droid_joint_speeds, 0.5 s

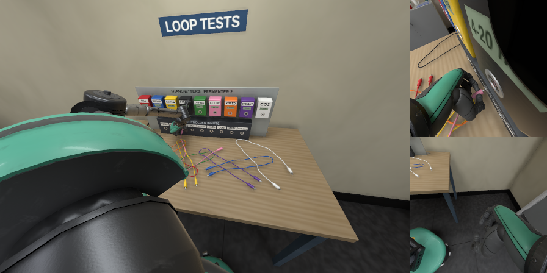R joints -14 48 42 108 84 -95 -4, 343 -434 178, -23 39 -89, 97 18 -17, 12, tips 17 28 106, 18 66 108, 6 43 74, -10 40 66, -21 39 60. L joints 61 86 -87 77 55 -61 141, 376 707 40, 38 9 -92, 55 -82 15, 0, tips 18 -35 106, 18 -56 108, 6 -45 62, -10 -43 55, -22 -42 50. Torso joints 293. Base. Head 52 37. Camera 87 68 559, 45 63 -64, 78 -62 -6

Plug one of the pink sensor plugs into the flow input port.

[0.00, 0.00, 0.00, 0.00, 0.00, 0.00, 0.00, 0.87, 0.000, 0.000, 0.000, 0.000, 0.000, 0.000, 0.000, 0.000, 0.000, 0.000, 0.000, 0.000, 0.000, 0.000, 0.000, -0.01, 0.05, -0.01, 0.08, -0.02, -0.01, 0.05, 1.00, 0.000, 0.000, 0.000, 0.000, 0.000, 0.000, 0.000, 0.000, 0.000, 0.000, 0.000, 0.000, 0.000, 0.000, 0.000, 0.000, 0.000, 0.000, 0.000, 0.00, 0.00]
